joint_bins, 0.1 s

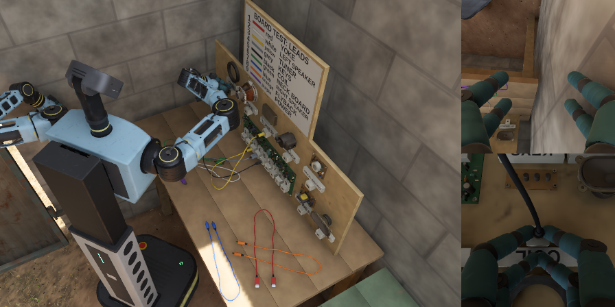R joints 94 21 -99 84 41 -93 11, 643 -155 253, 66 -48 -58, 59 81 0, 5, tips 19 -10 130, 19 11 130, -19 5 130, -19 -5 130. L joints 83 147 -89 138 111 -62 -135, 240 436 197, 42 -23 -88, 50 87 1, 65, tips 19 40 131, 19 -41 131, -19 -41 131, -19 41 131. Torso joints 709. Base. Camera -553 -729 1318, 60 28 -75, 42 -91 0

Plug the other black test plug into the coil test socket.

128 128 128 128 128 128 128 0 128 128 128 128 128 128 128 128 128 128 128 128 128 128 128 128 128 128 128 149 128 128 128 128 128 128 128 128 128 128 128 128 128 128 128 128
